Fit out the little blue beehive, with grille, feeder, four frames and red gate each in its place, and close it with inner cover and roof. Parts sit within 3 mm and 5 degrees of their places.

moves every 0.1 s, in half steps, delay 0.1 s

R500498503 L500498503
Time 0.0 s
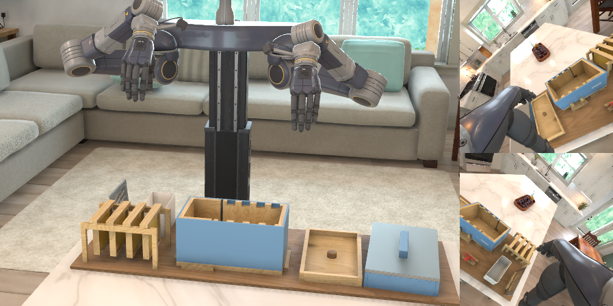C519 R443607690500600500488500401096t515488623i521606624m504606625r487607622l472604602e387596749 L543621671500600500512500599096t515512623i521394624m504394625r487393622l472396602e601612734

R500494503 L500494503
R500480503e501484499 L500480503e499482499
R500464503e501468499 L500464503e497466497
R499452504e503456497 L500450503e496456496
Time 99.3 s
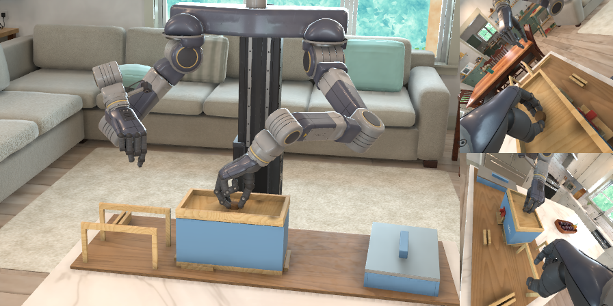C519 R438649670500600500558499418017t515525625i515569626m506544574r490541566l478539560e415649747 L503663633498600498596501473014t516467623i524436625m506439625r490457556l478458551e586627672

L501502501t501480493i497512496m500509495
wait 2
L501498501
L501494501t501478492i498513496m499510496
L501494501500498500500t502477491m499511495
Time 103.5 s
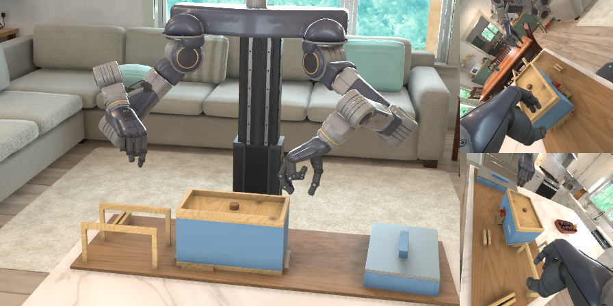C519 R438649670500600500558499418017t515525625i515569626m506544574r490541566l478539560e415649747 L546653630497599488597500475034t514478625i524429625m506429626r490460566l479461559e612627686

L609500498494500500500e536496535
L609500498493500499500e533494532
L606498498493500501500e528492528
L606498498493502501500e527488524
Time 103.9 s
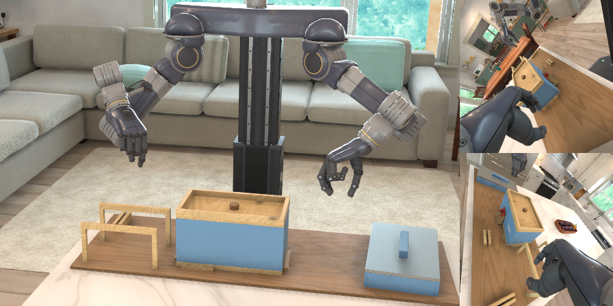C519 R439649670500600500558499418017t515525625i515569626m506544574r490541566l478539560e415649747 L570653629495599484597500474034t514478625i524429625m506429626r490460566l479461559e620627694

L607498496494502500500e524482518
L606502495494500500500e520482514
L605510496494500500500e516484513
L589532498494500500500e510494510
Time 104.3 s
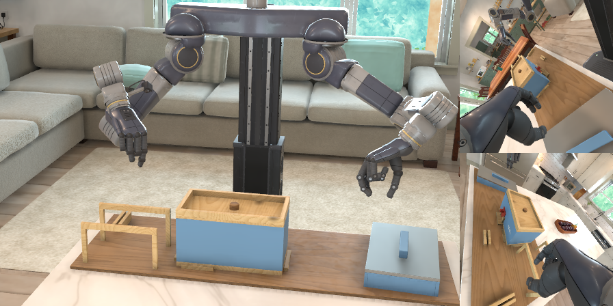C519 R439649670500600500558499418017t515525625i515569626m506544574r490541566l478539560e415649747 L593653627494598479596501474034t514478625i524429625m506429626r490460566l479461559e626624699

L564566498496500499500e500510508
L535586501e490524507
L513586501e486528503
L500572503e487524502
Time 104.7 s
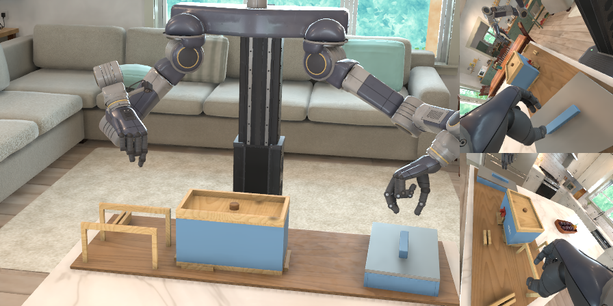C519 R439649670500600500558499418017t515525625i515569626m506544574r490541566l478539560e415649747 L608665626493597477596500473034t514478625i524429625m506429626r490460566l479461559e626626701

L497552503
L499528501
hold
hold
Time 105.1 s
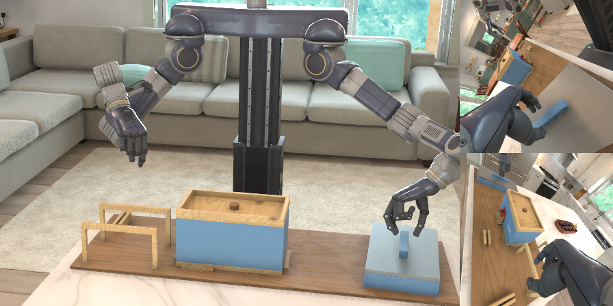C519 R439649670500600500558499418017t515525625i515569626m506544574r490541566l478539560e415649747 L608678626494597477596500473034t514478625i524429625m506429626r490460566l479461559e624630702

hold
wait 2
L497498503
hold
hold
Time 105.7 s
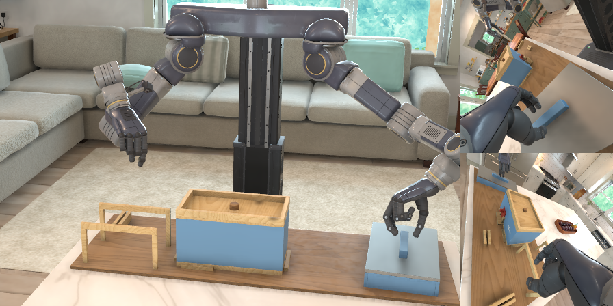C519 R439649670500600500558500418017t515525625i515569626m506544574r490541566l478539560e415649747 L608678626494597477596500473034t515478625i524429625m506429626r490460566l479461559e624630702

hold
L500512503
L499526504t500494500i500504500m500505500
L497534503t500488500i500512500m500512500
L499532501t501494499i500502499m500502499
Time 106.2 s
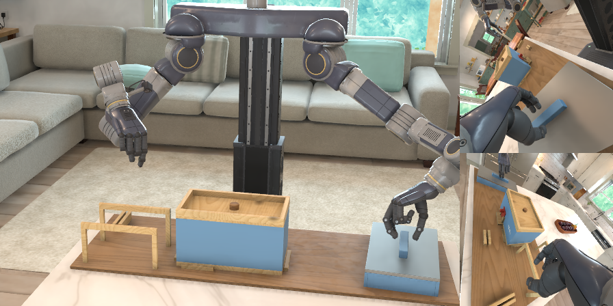C519 R439649670500600500558499418017t515525625i515569626m506544574r490541566l478539560e415649747 L608681626494597477596500474032t515476625i524430625m506430626r490460566l479461559e623631702

L500518503t502481494i499510497m500509496r500500498l500499498
L500504503t501494498i500504499m500504499r500501500l500499500
Lt502480493i499512497m500512496r500500498l500500499
Lt504465484i497519494m499518492r500500497l500500497
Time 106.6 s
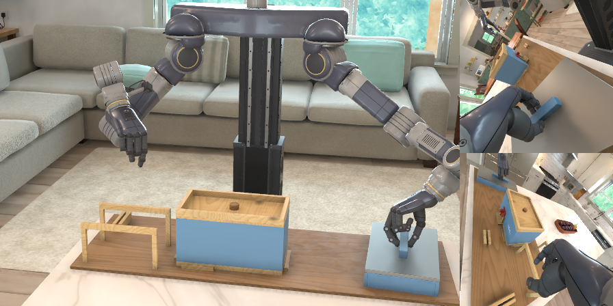C519 R439649670500600500558500418017t515525625i515569626m506544574r490541566l478539560e415649747 L608685626494597477596500473016t515468624i524437625m506437625r490460565l479461559e622632702

Lt506458477i496522491m499521489l501500497
Lm498520490r500500497
Lt505461479i498520492m496519491r500500497l501499498
Lt505464481i499519492m497518491l500500498
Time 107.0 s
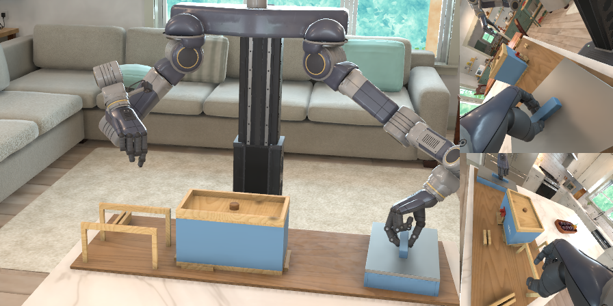C519 R439649670500600500558499418017t515525625i515569626m506544574r490541566l478539560e415649747 L608685626494597477596500473013t514466624i521438625m504438625r490460561l479461556e622632702

L499496501t506467484i499518494m504516493r500499497l500500498
L499484501t505468485i498516494l500500498
L500468503t504470486m501515493r500499498l500499498
L499444504t502473488i498515494m499514494r500499498
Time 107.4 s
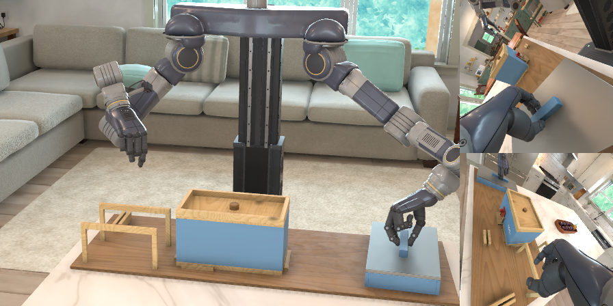C519 R439649670500600500558500418017t515525625i515569626m506544574r490541566l478539560e415649747 L608683626494597477596500473014t516467624i524438625m507438625r490459558l479460553e622632701

L492424506499496501500t501475489i498514495m499513494l500499499e517478503
L470416507500486503500t501476490i498513495r499499499l500499499e514490517
L445418510499474504500t501476491m499512495r499499499e509508525
L428430513499468507500t502477491i497512496e502522530
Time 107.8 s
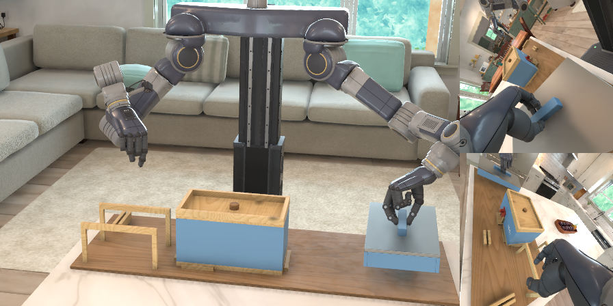C519 R439649670500600500558500418017t515525625i515569626m506544574r490541566l478539560e415649747 L604668627495597476598501480014t516467624i524438625m507438625r490458556l478459551e625630704

L422438513499464507500e499524527
L421442512500462508500t502475491r500499500e495524523
L421442512500462508500t502474489i498514495m499513494e493520516
L421442512499464507500e492516509
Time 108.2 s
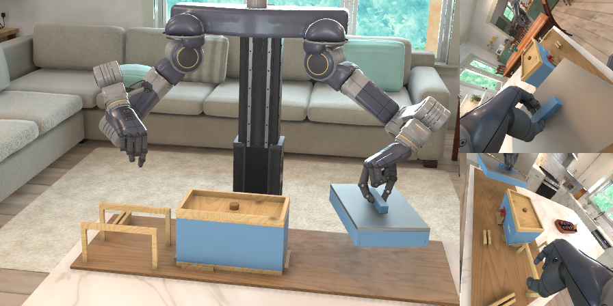C519 R439649670500600500558500418017t515525625i515569626m506544574r490541566l478539560e415649747 L588655629496597474600506507014t516467624i523438625m506438625r490457556l478458551e625635710

L419442513499464507500e493510501
L419442513500462508500e494504494
L421446515500462508500e494500486
L422452513500464508500e493498479
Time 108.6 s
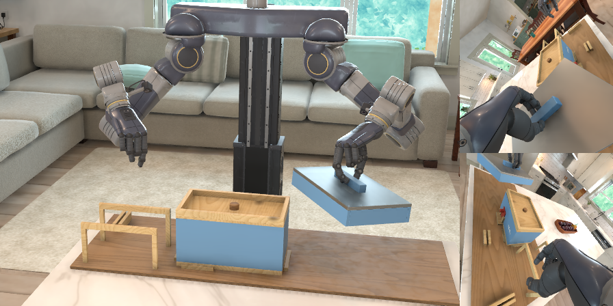C519 R439649670500600500558500418017t515525625i515569626m506544574r490541566l478539560e415649747 L571644631499596473593511535014t516467624i523438625m505438625r490457556l478458551e624637711

L421458512499464507500t501473489e490496470
L421466512499462507500e486494463
L422476513500462508500e480494458
L422484513500462508500e471496452
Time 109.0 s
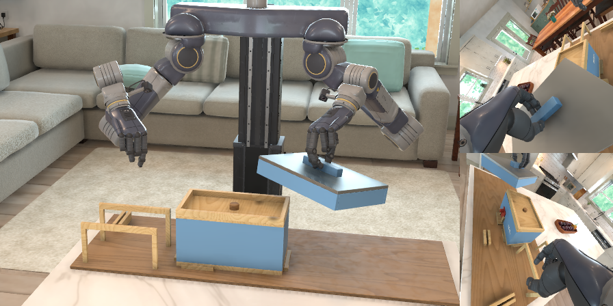C519 R439649670500600500558500418017t515525625i515569626m506544574r490541566l478539560e415649747 L554636633501596473580515559014t515467624i523438625m505438625r490457556l478458551e621636704

L422490513499462507500e461496445
L422494513499462507500t501474490e454494438
L422496513500462508500e444494434
L421496512499462510500e432490433
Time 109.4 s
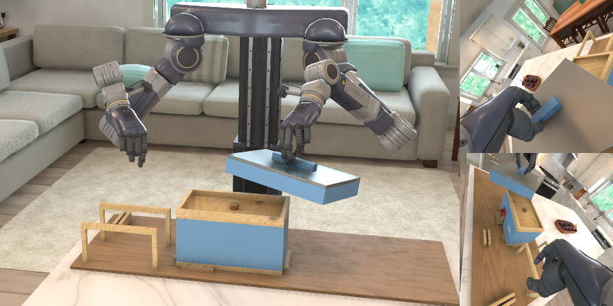C519 R439649670500600500558500418017t515525625i515569626m506544574r490541566l478539560e415649747 L537635636504596473559519578014t515467624i523438625m505438625r490457556l478458551e613635693

L422496510499462507500e422486431
L424496512499462507500t501475490i498513495e412482436
L424496512499464507500e403482444
L429496512499466507500e405484454
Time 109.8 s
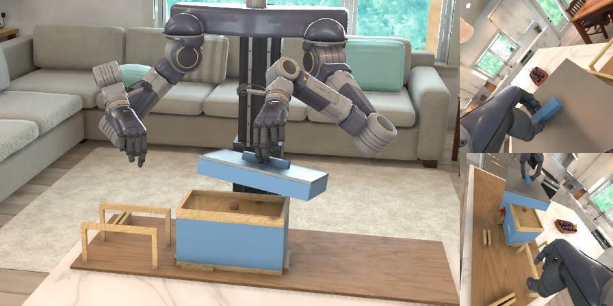C519 R438649670500600500558500418017t515525625i515569626m506544574r490541566l478539560e415649747 L520635638506596474534523591014t515467624i523438625m505438625r490457556l478458551e596632679

L438496512499470507500e415486467
L458502509499480504500
L477510506499488501500
hold
